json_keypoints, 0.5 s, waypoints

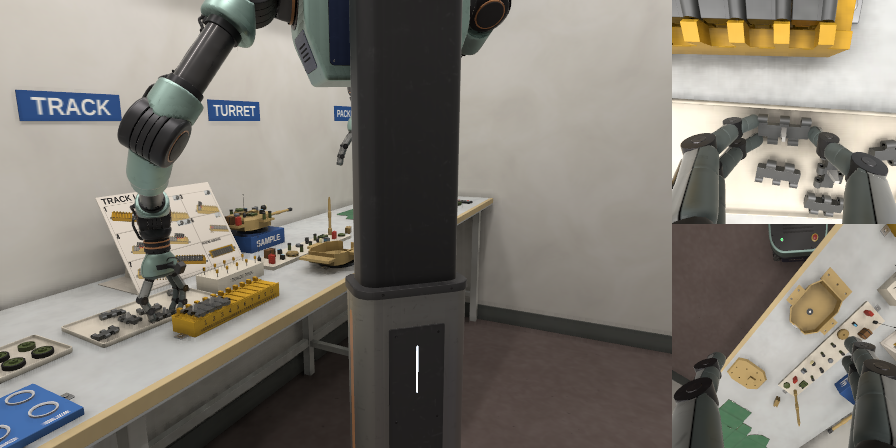R 608 -127 338, 0 0 -100, 0 100 0, 126, tips 0 -75 146, 12 74 147, -12 74 147. L 252 476 21, 0 -1 -100, -70 72 -1, 50, tips 0 35 146, 12 -34 147, -12 -31 147. Base. Camera -902 309 441, 96 -22 -20, -23 -97 -3
{"right": {"points": [607.9, -126.5, 457.8, 607.6, -199.7, 337.9, 607.7, -53.6, 337.7], "thumb": [0.0, -74.9, 145.6], "index": [11.5, 73.6, 146.7], "middle": [-11.5, 73.6, 146.7]}, "left": {"points": [252.3, 476.6, 141.0, 227.9, 501.0, 20.8, 276.9, 450.4, 21.2], "thumb": [0.0, 34.8, 146.2], "index": [11.5, -34.3, 147.2], "middle": [-11.5, -31.2, 146.9]}, "base": [0.0, 0.0, 0.000]}

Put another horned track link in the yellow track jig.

{"right": {"points": [607.9, -126.2, 457.9, 607.7, -199.3, 337.9, 607.8, -53.2, 337.8]}, "left": {"points": [252.2, 476.9, 139.5, 233.5, 495.1, 19.5, 270.5, 457.0, 19.6], "thumb": [0.0, 22.5, 143.2], "index": [11.5, -22.0, 144.4], "middle": [-11.5, -25.2, 145.1]}, "base": [0.0, -0.1, 0.000]}
